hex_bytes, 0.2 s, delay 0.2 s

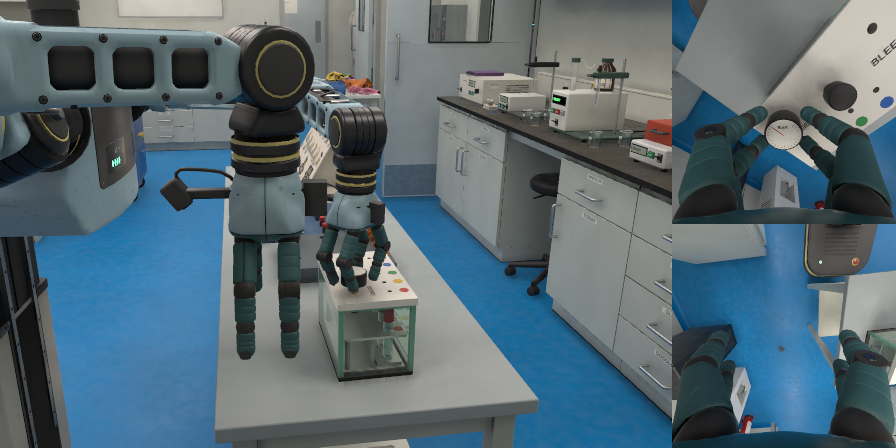R -61 262 532, 0 100 0, -6 0 100, 112, tips 19 -66 131, 19 66 131, -19 66 131, -19 -66 131. L 28 377 880, -1 100 0, 64 1 77, 33, tips 19 25 131, 19 -25 131, -19 -25 131, -19 25 131. Base. Camera 540, 0 32 95, 100 0 0

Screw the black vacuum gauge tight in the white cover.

8008008008008008000008008008008008008008008008008008008007FF8017FB8007FF2C6B2B800800800800800800800800800800800800800800800
